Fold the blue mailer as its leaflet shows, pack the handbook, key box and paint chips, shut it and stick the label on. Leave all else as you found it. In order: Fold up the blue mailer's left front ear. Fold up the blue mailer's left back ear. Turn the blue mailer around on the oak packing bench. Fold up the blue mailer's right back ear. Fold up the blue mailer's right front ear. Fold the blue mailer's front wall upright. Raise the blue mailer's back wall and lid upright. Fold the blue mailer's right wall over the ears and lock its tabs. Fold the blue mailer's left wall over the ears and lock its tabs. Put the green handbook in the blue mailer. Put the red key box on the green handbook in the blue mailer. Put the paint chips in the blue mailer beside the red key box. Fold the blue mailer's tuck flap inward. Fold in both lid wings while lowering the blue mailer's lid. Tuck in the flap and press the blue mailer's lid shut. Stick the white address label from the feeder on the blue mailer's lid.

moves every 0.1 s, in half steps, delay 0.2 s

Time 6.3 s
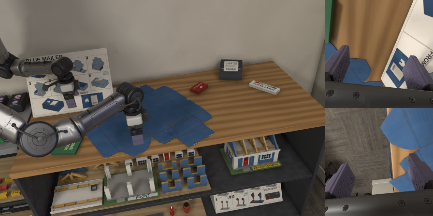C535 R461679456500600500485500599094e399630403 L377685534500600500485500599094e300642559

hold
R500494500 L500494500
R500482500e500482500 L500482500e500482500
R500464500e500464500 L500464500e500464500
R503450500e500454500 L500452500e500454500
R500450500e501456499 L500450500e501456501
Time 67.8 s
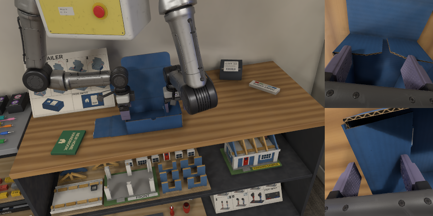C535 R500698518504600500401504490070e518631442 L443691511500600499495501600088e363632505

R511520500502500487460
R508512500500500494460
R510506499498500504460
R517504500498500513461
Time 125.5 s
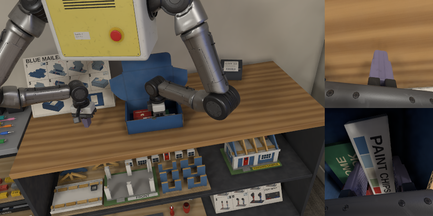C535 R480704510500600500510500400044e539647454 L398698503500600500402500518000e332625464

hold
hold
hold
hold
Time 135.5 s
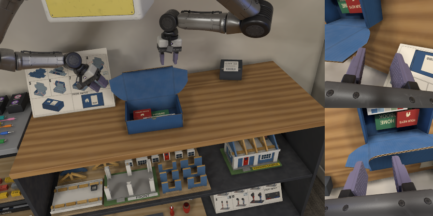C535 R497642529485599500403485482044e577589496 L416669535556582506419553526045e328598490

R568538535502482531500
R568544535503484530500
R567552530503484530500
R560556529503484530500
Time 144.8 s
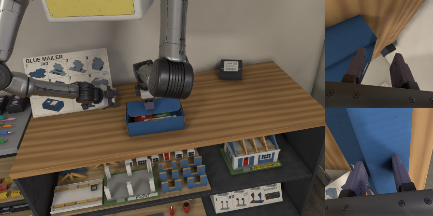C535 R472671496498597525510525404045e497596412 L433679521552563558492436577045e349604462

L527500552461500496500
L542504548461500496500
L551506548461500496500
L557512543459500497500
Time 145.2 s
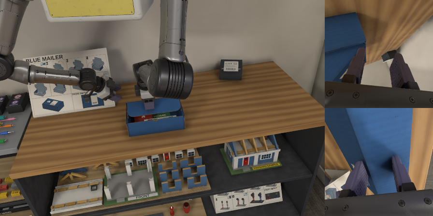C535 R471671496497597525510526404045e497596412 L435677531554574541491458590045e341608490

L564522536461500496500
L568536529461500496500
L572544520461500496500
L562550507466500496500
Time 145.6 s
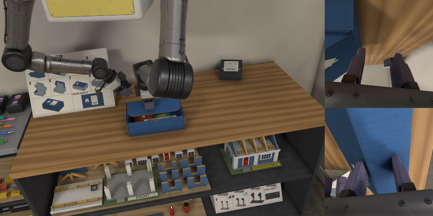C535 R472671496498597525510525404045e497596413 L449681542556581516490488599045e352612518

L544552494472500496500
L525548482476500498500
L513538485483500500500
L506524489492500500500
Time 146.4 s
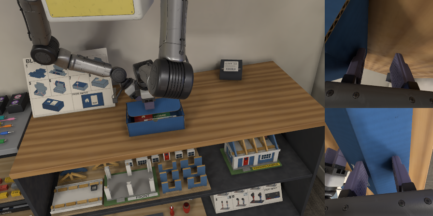C535 R472671496498597525510525404045e497596413 L462696541559581492490517598045e367615529

R502516517 L504500499500502500500
R502520523506502500500
R501520524506502500500
R498518521506500500500
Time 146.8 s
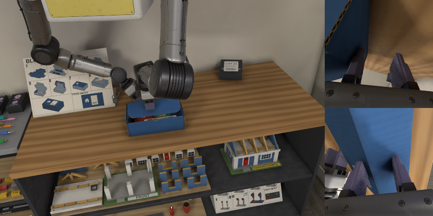C535 R472673498497596527510527404045e497597414 L462696540559581491491517598045e368615530

R498518521506500500500
R499518520510500502500
R500520514513500502500
R500522506514500500500 L501500499
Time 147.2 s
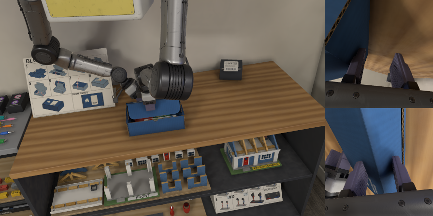C535 R472676502497595531509531405045e497600417 L462696541559581491491517598045e368615530

R500522500516500499500
R500520494513500502500
R500516489507500502500
R500512483497500500500
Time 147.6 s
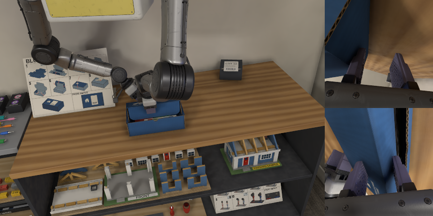C535 R472681503497592540509540409045e498600417 L462696541558581491491517598045e368615530

R502510476489500500500
R502510479484500498500
R502514484482502498500
R500516486476502498500
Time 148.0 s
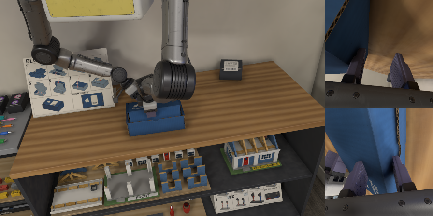C535 R472683499496593537509538408045e499599416 L462696541559581491491517598045e368615530

R500518486472500496500 L499496501
R500520489470498498500 L491476508
R499520493470500498500 L481454515
R499520496473500498500 L478442515
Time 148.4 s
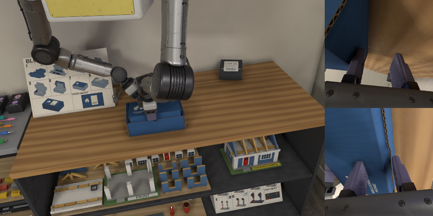C535 R472687496498598518510518402045e498603420 L462694541559581491491517598045e367614530

R500518497476500498500e481520529 L480444505
R501514499483500500500 L484456501
R500510500490500498500 L489472500
L497486500
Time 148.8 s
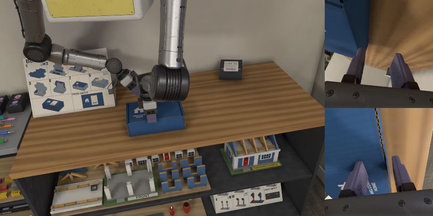C535 R472690496500600502510502400044e496606425 L458684543558581492491517598045e360612531

R500502500
R500488500
R500474500
R500478500
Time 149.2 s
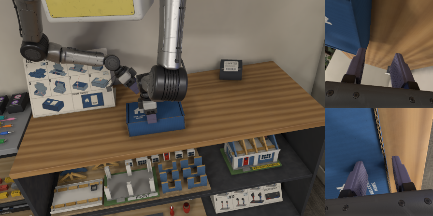C535 R472690496500600500510500400044e494607426 L457681543558581491491517598045e357611531

hold
hold
hold
R520480509504502499495 L500500500500500500460
R542462521508502500500 L500500500500500500460
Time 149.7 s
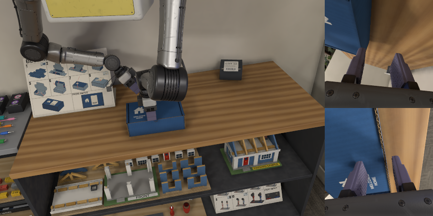C535 R472687496500600500510500400044e495606425 L457681543559581491491517598045e357611531

R564464536516504499500 L501500499500500500460
R575478550521506499500 L502498496500500503500
R582492560526506498500e545508507 L500490486501502513461
R587498566528506498500e545510513 L502480476504502524500
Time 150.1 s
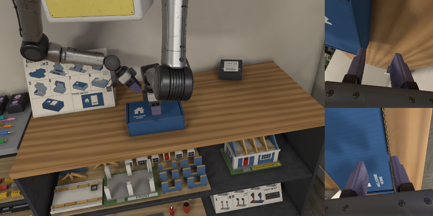C535 R480681500501600506508506400039e499606423 L457681543559581491491517598039e357611531

R587502566528508498500 L504480469506504533500
R587500566528508498500 L504486463507504534500
R587500566530508497500 L504490458507502537500
R587500566530508497500 L504494452506502538500
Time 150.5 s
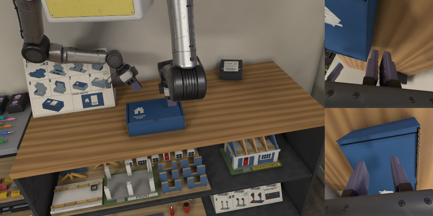C535 R500680515503596527502527404039e512609427 L457678538542590493490513599000e361613529

R586502565528508498500 L503500451506504536500
R586500568528506498500 L503506453506504533500
R584502566528506498500e536510532 L503506459506502530500
R583504567526508498500 L504504466504502524500
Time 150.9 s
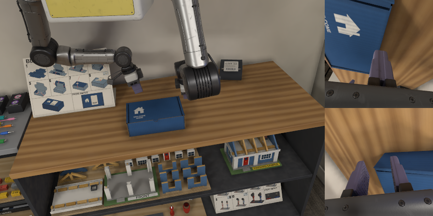C535 R516681528506589545498545411039e520610431 L458677529520598496489506599000e368616527

R579506572526508498500 L501504477502502517500
R578506574526506498500 L499502484502502511500
R580506573526506498500 L500500492
R580506570526506498500
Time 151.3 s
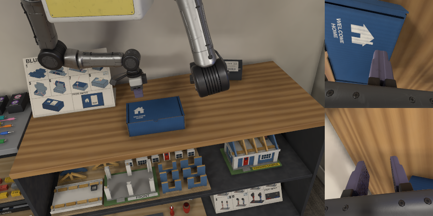C535 R533681542510579561495561421039e528613439 L458678522503600499490501600000e377619524

R579506572526506498500
R579506572526508498500
R580506570524508496500
R579506569523506498500
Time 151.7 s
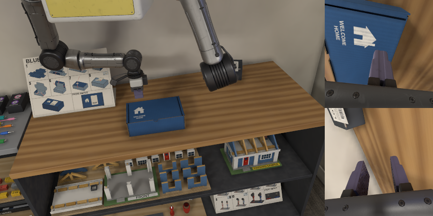C535 R550683558513566574492575435039e536615451 L458678521500600500491500600000e378619524

R574506567523506498500
R568504560521506499500
R547504544516504499500
R535502528510504499500
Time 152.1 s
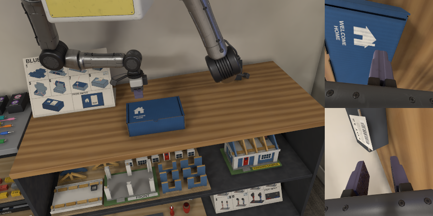C535 R567684573518551584491586449039e542616467 L459678521500600500491500600000e378619524

R517502512
R504502504
R500502500500500500500
hold
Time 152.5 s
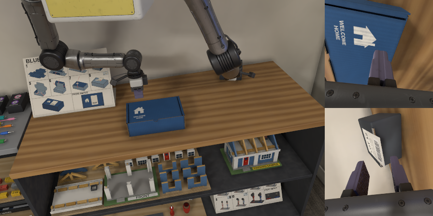C535 R575685580521544587490590457039e544616477 L459678521500600500491500600000e378619524

hold
R502510517509500497500
R506520533516500496500
R506518544516500496500
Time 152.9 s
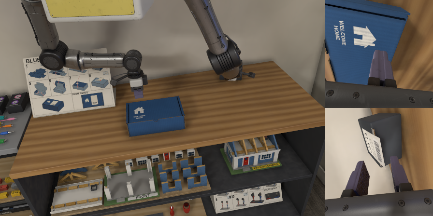C535 R575685580521544587490590457039e544616477 L459678521500600500491500600000e378619524

R509512538509500497500
R508506529
R505502517
R503500509500500500500
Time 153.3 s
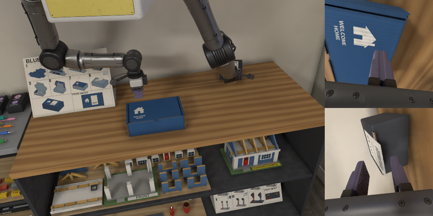C535 R576688588521535591492594466039e542616492 L458678521500600500491500600000e378619524

hold
R500500500
hold
hold
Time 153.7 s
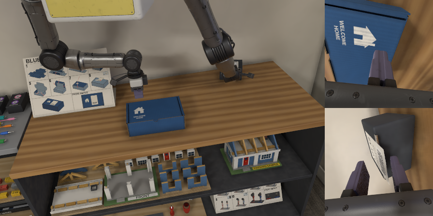C535 R577688590521534592492594467039e542615496 L459678521500600500491500600000e378619524

hold
R500500500500500500460
hold
hold
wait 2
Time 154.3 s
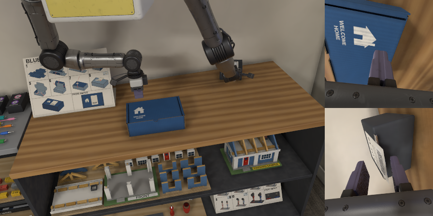C535 R577688590521534591492594467039e542615496 L459678521500600500491500600000e378619524

hold
hold
hold
hold
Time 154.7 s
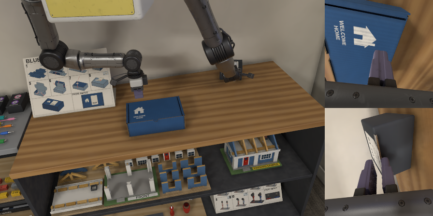C535 R577688590521534591492594467004e542615496 L459678521500600500491500600000e378619524

hold
R499492493501500499500
R495472480507500499500
R487454460511500498500
